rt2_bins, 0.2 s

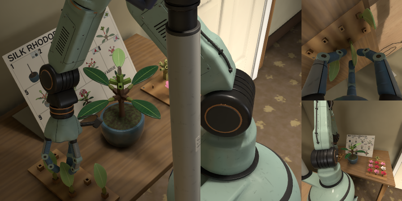R 298 242 110, -21 25 -95, -45 83 32, 30, tips 0 -23 147, 20 12 147, -20 11 147. Base. Camera -371 667 1016, 49 -56 -66, -75 -66 0

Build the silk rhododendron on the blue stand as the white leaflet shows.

0 124 131 116 128 128 128 201 128 128 128 128 128 128 128 128 128 128 128 128
